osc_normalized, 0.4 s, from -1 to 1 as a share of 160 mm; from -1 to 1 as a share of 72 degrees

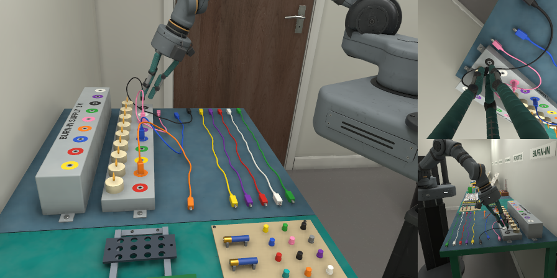R 677 263 81, 24 35 -90, -52 -74 -43, 14. Base. Camera -219 686 415, 72 -54 -44, -57 -82 6

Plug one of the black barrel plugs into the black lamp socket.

[-0.003, 0.016, 0.037, -0.051, 0.035, -0.076, 1.00, 0.000, 0.000, 0.000]
